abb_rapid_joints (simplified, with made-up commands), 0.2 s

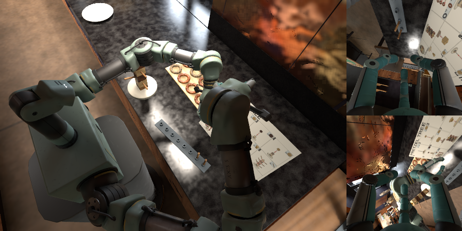R joints 127 49 -79 107 -111 92 43, 520 -169 1427, 68 37 -64, -73 23 -64, 33, tips 0 -25 146, 21 12 147, -21 13 147. L joints 99 6 -86 66 -86 90 66, 525 -127 1176, -18 -51 -84, 80 42 -43, 33, tips 0 25 147, 21 -12 146, -21 -12 146. Torso joints 450. Base. Camera 174 -362 1888, 27 42 -87, 84 -54 1
T_ROB_R: MoveAbsJ [126.7,48.6,-79.1,106.6,-111.1,91.6,43.3], v10, fine, tool0;
T_ROB_R: g_MoveTo 33.0;
T_ROB_R: Set_thumb [0.0,-24.5,146.4];
T_ROB_R: Set_index [21.0,12.1,146.7];
T_ROB_R: Set_middle [-21.1,12.7,146.5];
T_ROB_L: MoveAbsJ [99.2,5.5,-86.3,65.8,-85.6,90.3,65.8], v10, fine, tool0;
T_ROB_L: g_MoveTo 33.2;
T_ROB_L: Set_thumb [0.0,24.6,146.6];
T_ROB_L: Set_index [21.2,-12.3,146.4];
T_ROB_L: Set_middle [-21.3,-12.4,146.1];
Set_torso [450.0];
Set_base [0.0,0.0,0.0];

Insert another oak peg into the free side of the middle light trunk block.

T_ROB_R: g_MoveTo 32.9;
T_ROB_R: Set_thumb [0.0,-25.0,145.8];
T_ROB_R: Set_index [20.9,12.0,146.7];
T_ROB_R: Set_middle [-21.9,12.2,145.8];
T_ROB_L: MoveAbsJ [96.5,-1.4,-89.9,63.2,-87.0,90.0,71.9], v300, fine, tool0;
T_ROB_L: Set_thumb [0.0,24.0,146.1];
T_ROB_L: Set_index [21.5,-12.8,146.0];
T_ROB_L: Set_middle [-22.0,-12.7,146.1];
Set_base [0.2,0.0,0.0];
